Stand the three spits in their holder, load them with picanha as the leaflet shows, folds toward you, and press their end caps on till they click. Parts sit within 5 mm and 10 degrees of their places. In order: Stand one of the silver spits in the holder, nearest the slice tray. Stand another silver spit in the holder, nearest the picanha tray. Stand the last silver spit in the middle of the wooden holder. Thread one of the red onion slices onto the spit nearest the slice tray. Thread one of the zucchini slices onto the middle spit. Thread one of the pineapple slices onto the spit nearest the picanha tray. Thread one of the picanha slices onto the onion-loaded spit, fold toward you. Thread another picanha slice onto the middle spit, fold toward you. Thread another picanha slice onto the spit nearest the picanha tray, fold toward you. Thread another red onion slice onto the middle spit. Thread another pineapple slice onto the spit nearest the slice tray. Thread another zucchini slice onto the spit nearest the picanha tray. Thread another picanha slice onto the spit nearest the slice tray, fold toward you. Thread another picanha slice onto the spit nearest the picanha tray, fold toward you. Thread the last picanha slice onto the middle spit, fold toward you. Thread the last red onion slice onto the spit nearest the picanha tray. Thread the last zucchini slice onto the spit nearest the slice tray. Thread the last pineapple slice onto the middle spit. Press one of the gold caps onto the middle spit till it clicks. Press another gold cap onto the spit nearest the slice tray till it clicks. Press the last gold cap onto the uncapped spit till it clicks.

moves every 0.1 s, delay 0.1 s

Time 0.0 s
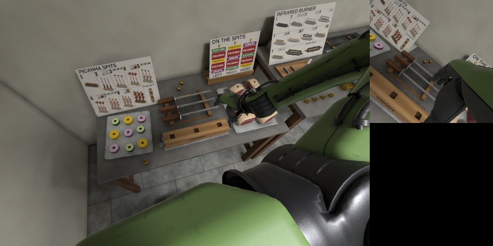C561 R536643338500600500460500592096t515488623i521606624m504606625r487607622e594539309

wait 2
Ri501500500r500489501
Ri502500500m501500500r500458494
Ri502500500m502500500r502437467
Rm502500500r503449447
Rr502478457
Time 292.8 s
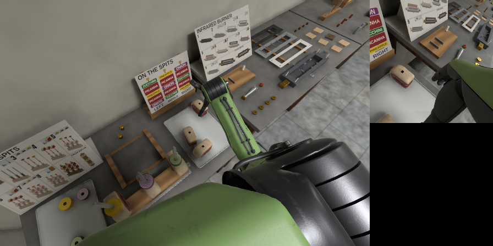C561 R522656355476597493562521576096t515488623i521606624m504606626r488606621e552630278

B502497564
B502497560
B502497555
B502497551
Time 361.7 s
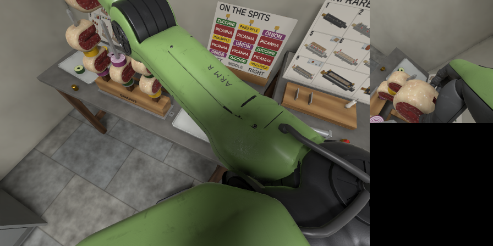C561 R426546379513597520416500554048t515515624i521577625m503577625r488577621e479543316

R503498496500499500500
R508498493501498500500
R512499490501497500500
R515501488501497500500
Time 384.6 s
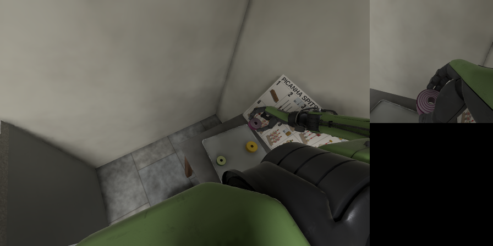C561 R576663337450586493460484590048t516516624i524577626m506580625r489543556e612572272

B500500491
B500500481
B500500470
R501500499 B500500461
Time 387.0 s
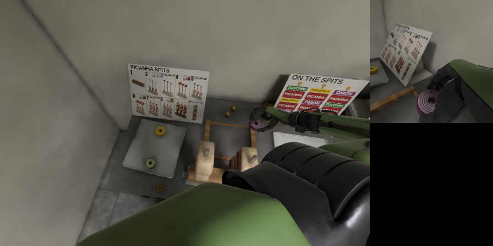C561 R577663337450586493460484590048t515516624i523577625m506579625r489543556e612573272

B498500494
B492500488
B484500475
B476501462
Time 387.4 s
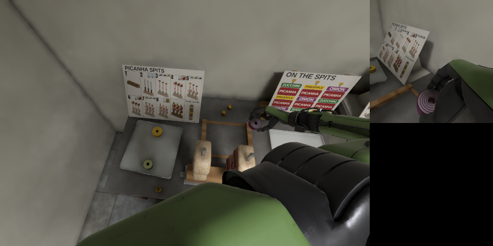C561 R577663337450586493460484590048t515516624i523577625m506580625r489543556e613572271

R502499496 B469501451
B463502443
B458502435
R500500499 B454503429
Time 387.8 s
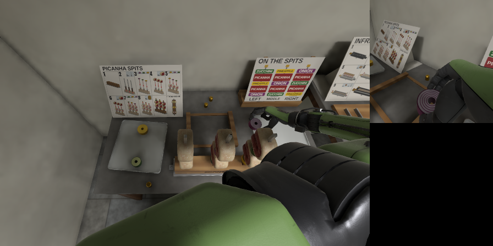C561 R576663337450586493460484590048t515516624i523577625m506579625r489543556e612572272

B452503426
B452504424
B452504426
B454503430
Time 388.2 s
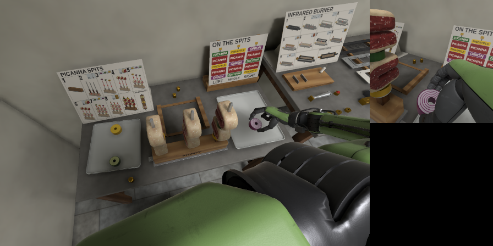C561 R576663337450586493460484590048t515516624i523577625m506579625r489543556e612573272

B457503436
B462503441
B468502450
B474501462
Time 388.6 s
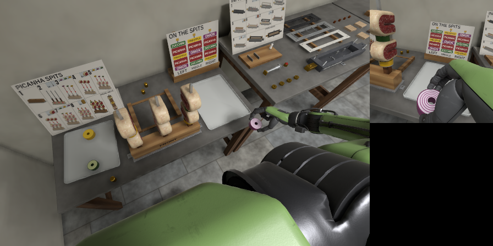C561 R576663337450586493460484590048t515516624i523577625m506579625r489543556e612573272

R498500502 B481501472
B489501483
R497499502
hold
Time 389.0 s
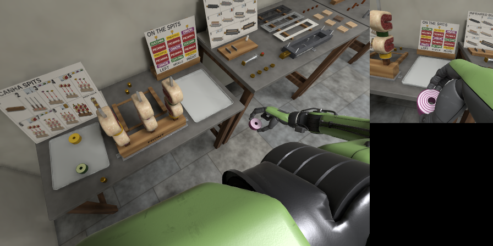C560 R576663338450586493460484590048t515516624i523577625m506579625r489543556e612573273

hold
R500500500
hold
hold
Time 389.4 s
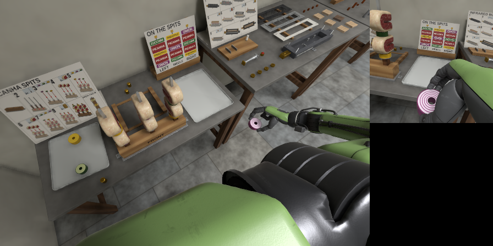C561 R576663337450586493460484590048t515516624i523577625m506579625r489543556e613572272

hold
hold
R493502511504505499500 B500500500
R486504524508511498500
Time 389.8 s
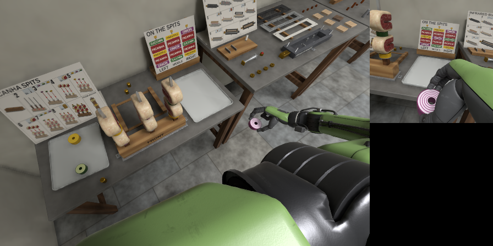C561 R576663337450586493460484590048t515516624i523577625m506579625r489543556e612573272

R476504536512517496500
R468502545513522496500
R463496548512524497500
R459489547509525497500
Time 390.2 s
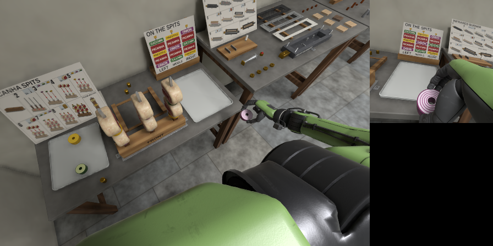C561 R567664353455588518481471594048t515516624i523577625m506579625r489543556e609585267

R455482543506524499500
R452476537503522500500
R450469530500520502500
R449464524497518504500
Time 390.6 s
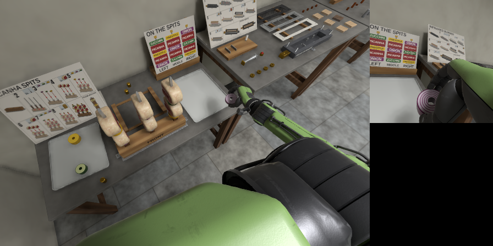C561 R549657372467586540514463592048t515516624i523577625m506579625r489543556e595607267

R450461515495514504500
R451459507493511505500
R453458500492508506500
R454457494491505506500
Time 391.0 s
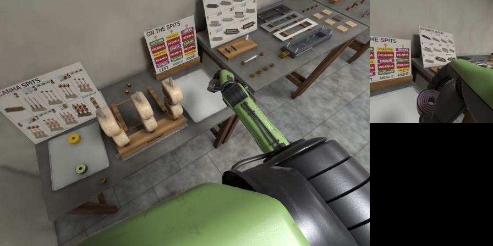C561 R527640379471587540536471589048t515516624i523577625m506579625r489543556e572623276

R455457488491502506500
R457457483491500506500
R460457478491498506500
R463458476491497505500
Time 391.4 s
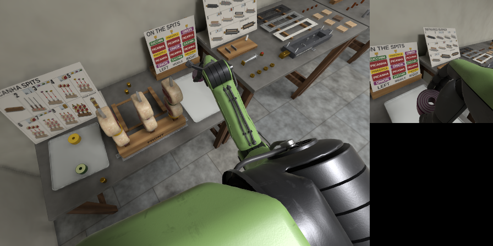C561 R507621374464588531542486590048t515516624i523577625m506579625r489543556e549627287

R470465477492496504500
R478474481494496503500
R488486489
R496496496
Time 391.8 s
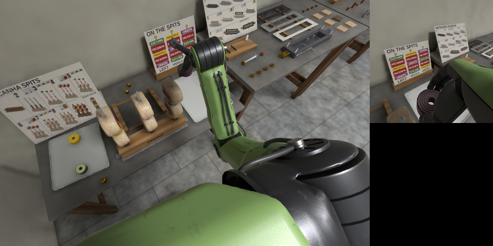C561 R494606364457588519538499593048t515516624i523577625m506579625r489543556e531624295

hold
R500501500500500500500
hold
hold
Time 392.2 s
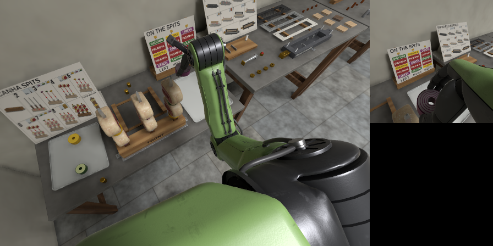C561 R493605363456588518537500593048t515516624i523577625m506579625r489543556e529623296

hold
R499501500
hold
hold
hold
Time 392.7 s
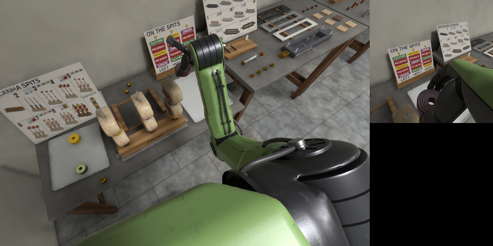C561 R493605363456588518537500593048t515516624i523577625m506579625r489543556e529623296

R489500499499495499500
R478500499499490498500
R473501498500488498500
R475501497501489498500
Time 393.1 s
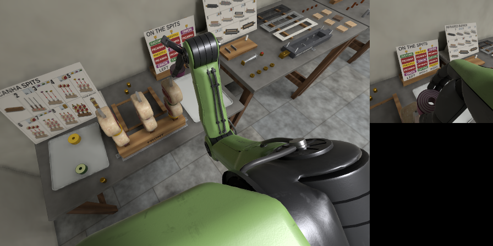C561 R487605362456589512528500596048t515516624i523577625m506579625r489543556e525623296

R484505498500492499500
R493508499
R498511499500499500500
R499511499
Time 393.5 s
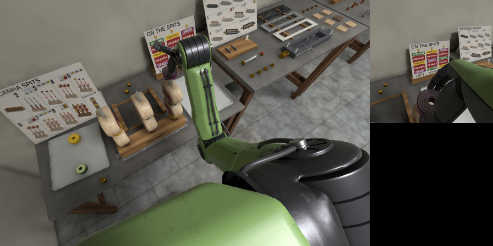C561 R481608361457590508518500598048t515516624i523577625m506579625r489543556e519623294

R499511500
R500512500
R500515500
R500519500
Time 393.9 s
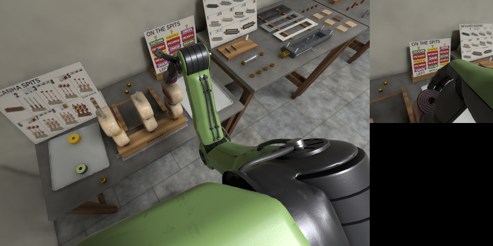C561 R481613361457590508518499598048t515516624i523577625m506579625r489543556e520626290

R500522500t501508499i500498500m500494498
R500521499500500500500
R500513499
hold
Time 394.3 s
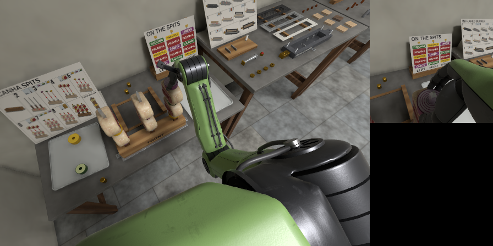C561 R481622361457590508518500598048t515516624i523577625m506579625r489543556e523629284

R500500500
hold
hold
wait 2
R500499500
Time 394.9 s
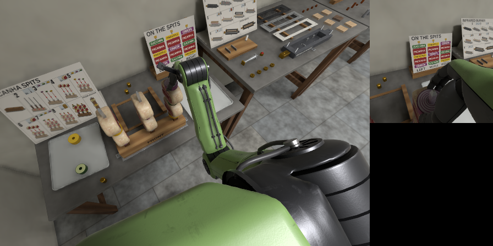C561 R481623361457590508518500598048t516516624i523577625m506579625r489543556e523629284

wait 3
Rt500504500i500499500m500497500
Rt499500500i500499500m500499500
R500499500t500498500i500502500m500502500
Rt500498500i500503500m500503500
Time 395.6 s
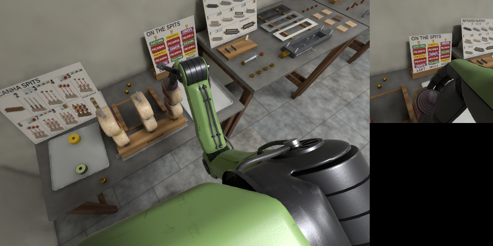C561 R481622361457590508518500598049t515514624i523578625m506580625r489543556e523629284

Rt500497500i500505500m500504500
Rt500492500i500508500m500507500r500499502
Rt500490500i500509500m500508500r501498506
Ri500507500r501497507
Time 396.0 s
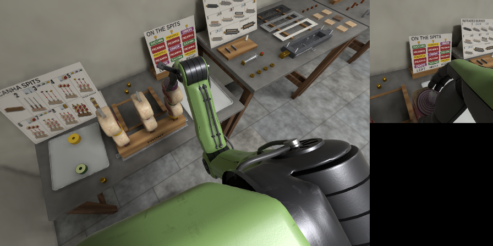C561 R481622361457590508518500598062t515509624i523585625m506586625r489542557e523629284

Rr500498506
Rt500499500r500499504
Rr500500503
hold
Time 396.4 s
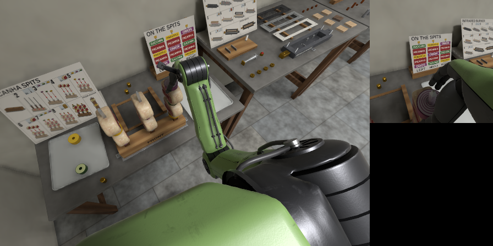C561 R481622361457590508518500598072t515503624i523590625m506590625r490540564e523629284

R500494499
R499485499501500500500
R495477501502497500500
R488474504503494498500
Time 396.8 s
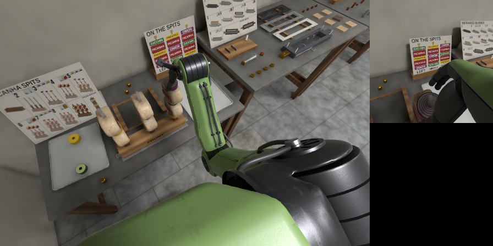C561 R481618361456590509517499598072t515503624i523590625m506590625r490540566e522628285

R477475507505488496500
R464478510508482495500
R460481510510480494500
R465484507509483494500
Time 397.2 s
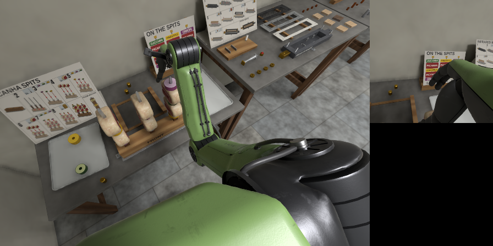C561 R469608365460591509496489599072t515503624i523590625m506590625r490540566e512623292

R477489504506489497500
R491495502503495499500
hold
hold
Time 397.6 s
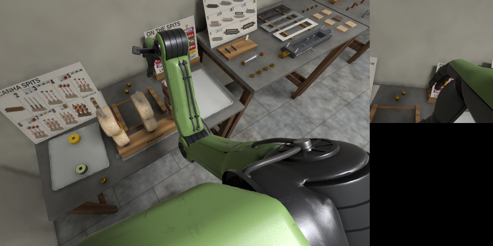C561 R462604366464593510481482597072t515503624i523590625m506590625r490540566e504619294

hold
B502500505
B507500519
R499500500 B513500537
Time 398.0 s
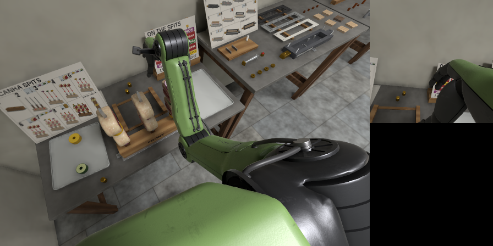C561 R462604366463592510482482597072t515503624i523590625m506590625r490540566e504619294

B516501547
R497502502 B515501543
B510500528
B503500512
